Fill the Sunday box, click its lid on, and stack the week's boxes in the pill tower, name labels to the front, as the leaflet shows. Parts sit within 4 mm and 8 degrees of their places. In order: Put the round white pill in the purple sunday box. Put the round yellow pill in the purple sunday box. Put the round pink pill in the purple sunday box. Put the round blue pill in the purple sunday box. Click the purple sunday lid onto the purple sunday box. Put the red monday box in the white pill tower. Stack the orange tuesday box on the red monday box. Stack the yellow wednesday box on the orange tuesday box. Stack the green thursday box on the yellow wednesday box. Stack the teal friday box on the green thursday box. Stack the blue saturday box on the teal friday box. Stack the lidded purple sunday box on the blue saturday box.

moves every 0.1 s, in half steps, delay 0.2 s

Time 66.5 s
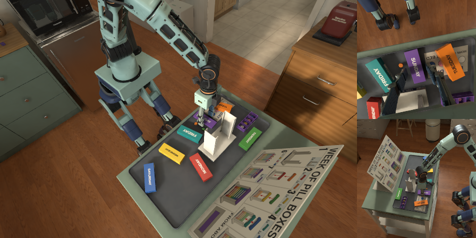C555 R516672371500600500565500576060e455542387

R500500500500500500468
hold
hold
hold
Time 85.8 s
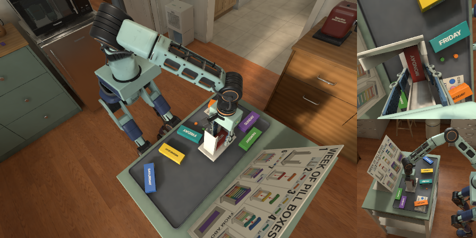C555 R529667343500600500428500569053e452560364

R500434500
R500412500500500500507
R499398502
R499392504502504501500
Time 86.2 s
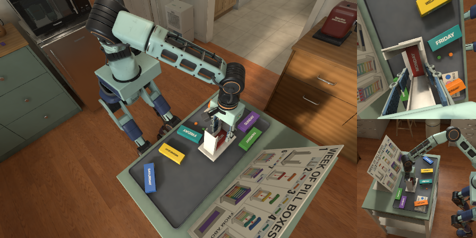C555 R530657343501600500428501569053e451557366

R503392514502510501500
R504400529500522500500e493468534
R506422555500540500500
R508452573502554501500
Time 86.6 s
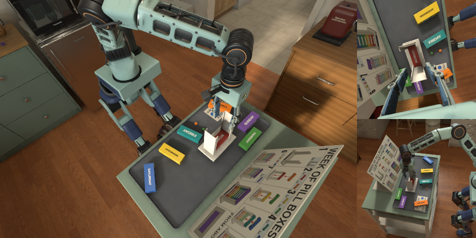C555 R530634345501600500432501573060e448549373

R511482583502562501500
R510508584500566500500
R509534586500568500500
R509556582502562501500
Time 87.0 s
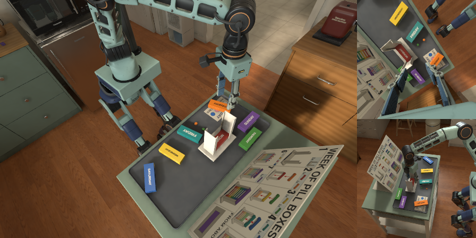C555 R531626361501600500467500594060e447541383

R509576572502554501500
R507588561500548500500
R507594553501542498500
R507594546501538498500e533516494
